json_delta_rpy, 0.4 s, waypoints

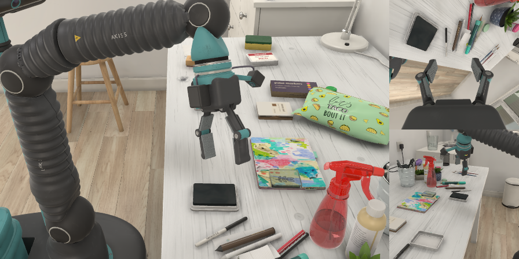R 422 -193 146, 13 -43 -89, 57 -71 42, 75. Camera 347 -715 559, 4 82 -56, 100 -4 0

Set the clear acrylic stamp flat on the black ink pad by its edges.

{"arm": {"position": {"x": 55.9, "y": 44.5, "z": -16.5}, "rotation": {"roll": 17.7, "pitch": -11.1, "yaw": -18.4}}}
